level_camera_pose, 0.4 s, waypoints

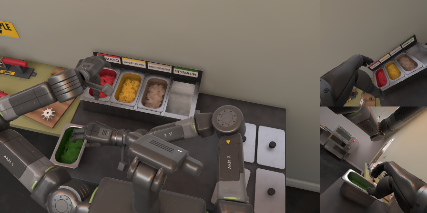R -277 970 481, -70 70 13, -69 -71 13, 36, tips 15 21 125, 23 72 125, 6 72 126, -10 40 66, -21 39 60. L -186 765 601, 6 97 25, -22 26 -94, 96, tips 15 12 123, 21 -106 124, 4 -106 125, -13 -107 122, -28 -104 102. Base. Camera 1077, 0 84 55, 100 -1 0
R431743370430570513431429513036t500500500i500500500m500500500r500500500l500500500 L454691400506597525478526406096t500500500i500500500m500500500r500500500l500500500 B500500500

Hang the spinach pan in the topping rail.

R429756371430571514431429513036
